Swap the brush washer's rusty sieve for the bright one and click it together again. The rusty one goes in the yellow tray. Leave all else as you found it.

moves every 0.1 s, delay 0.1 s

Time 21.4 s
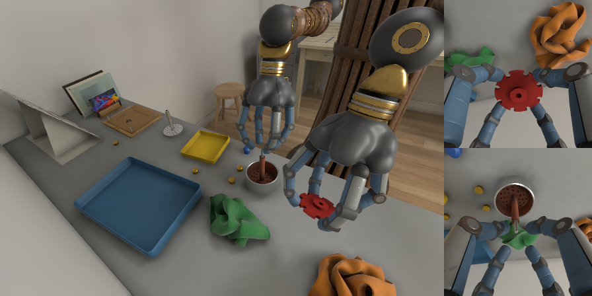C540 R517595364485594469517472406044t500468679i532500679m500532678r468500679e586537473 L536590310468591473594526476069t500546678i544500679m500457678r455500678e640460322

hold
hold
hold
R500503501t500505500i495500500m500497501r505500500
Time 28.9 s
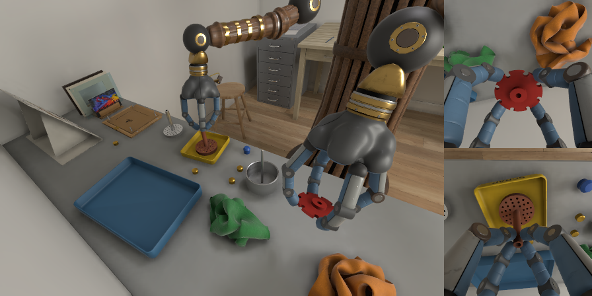C540 R469608414490598480516482403018t500482678i518501678m500520678r481501678e569536476 L535589310468591473594526476069t500545678i544500679m500457679r455500678e640460322

R483474518498501505500m500510501
R472483529496501508500i506500501r494500501e497502505
R466490536496500509500
R464493537497500508500m500501500
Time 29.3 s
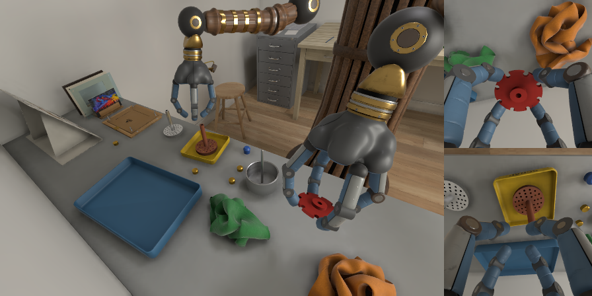C540 R461597420483596477516480403045t500468679i531500678m500532679r469500679e569537478 L535590310468591473594526476069t500545678i544500679m500457679r455500678e640461322

R464494537497501507500
R464494536498501505500
R464494536500501503500
R465496534e472487489
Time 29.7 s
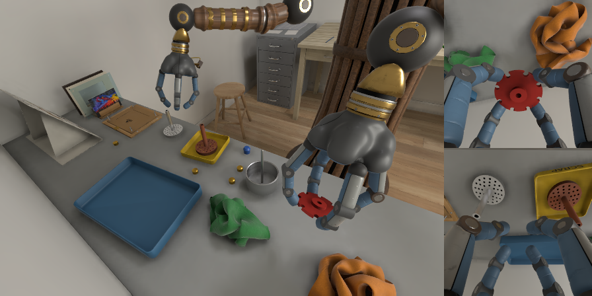C540 R443595435474593473518477404046t500468679i532500679m500533679r468500679e563537480 L535589310468591473594526476069t500545678i544500679m500457679r455500678e640461322

R473506527
R483516518
R493517509
R500513503501501501500
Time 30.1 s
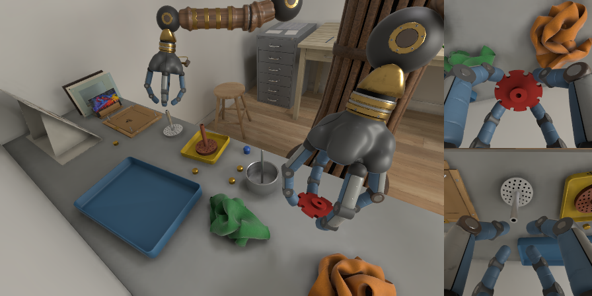C540 R430598446474593473518477404046t500468679i532500679m500533679r468500679e553533478 L535590310468591473594526476069t500545678i544500679m500457679r455500678e640461322

R502506500
R502501500
hold
hold
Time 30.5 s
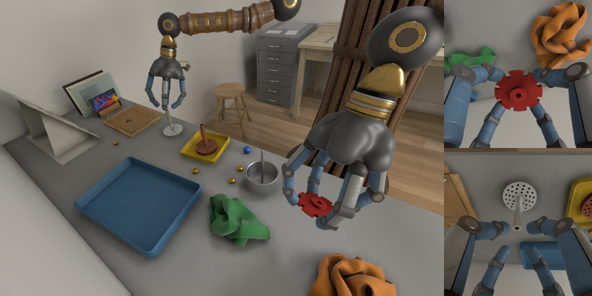C540 R430601447473593474517478404046t500468679i532500679m500533679r468500679e553533478 L535589310468591473594526476069t500545678i544500679m500457679r455500678e640460322

hold
hold
R502500501
hold
hold
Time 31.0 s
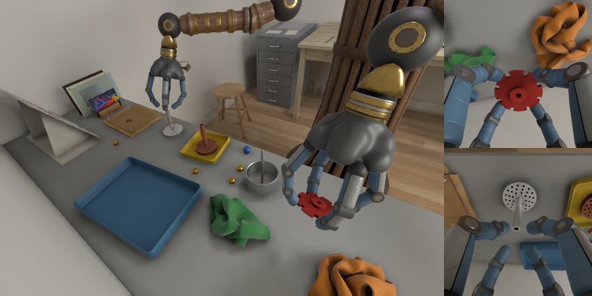C540 R430602447473593474517478404046t500468679i532500679m500533679r468500679e553533478 L535589310468591473594526476069t500545678i544500679m500457679r455500678e640460322

hold
R499504501t500504500i495500500m500495500r506500500
R498510502
R498519502t500504501i494500500m500495500r506500500
R499527502t500504501i494500500m500494500r506500500
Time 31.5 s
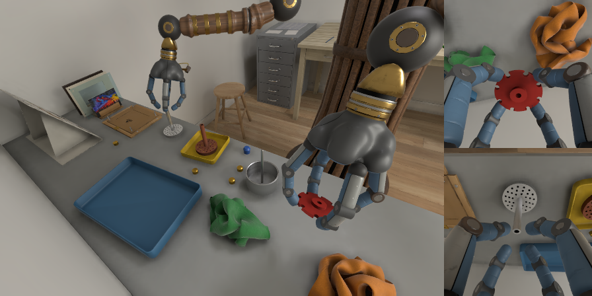C540 R429604447473593474517478404040t500471679i529500679m500530679r471500679e553533478 L535589310468591473594526476069t500545678i544500679m500457679r455500678e640460322

R499530502t500505500i494500500m500495500r506500500
R500529501t500506500i494500500m500494500r506500500
R501521501t500506499i494500499m500494499r506500499
R502512500t500506500i494500500m500494500r506500500
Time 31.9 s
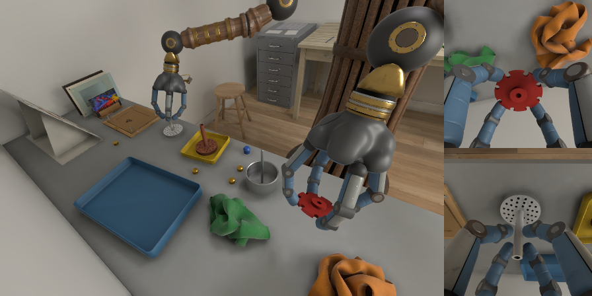C540 R429617448473593474517478404028t500476679i523500679m500524679r478500680e550532479 L535589310468591473594526476069t500545678i544500679m500457679r455500678e640460322

R501504501t500505500i494500500m500494500r506500500 Li491499497m499515494
Rt500505500i494500500m500495500r506500500
R501499501t500506499i498500499m500494499r507500499
Rt500501500m500494500r502500499
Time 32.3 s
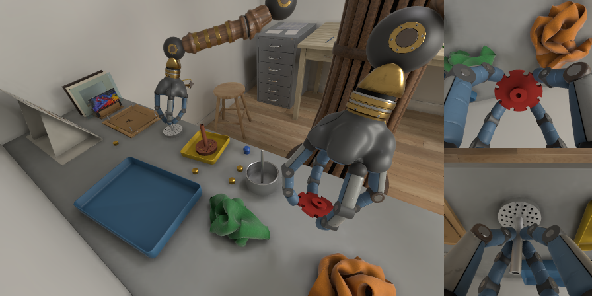C540 R429621448473593474517478404015t500483679i517501680m500517679r483500680e549532480 L535589310468591473594526476069t500546679i544500679m500457679r455500678e640460322

Rt500504498i492499496m500495497r508499496
Rt500510494i482499491m500485491r518499490
Rt500514492i478500488m500481487r522500487
hold
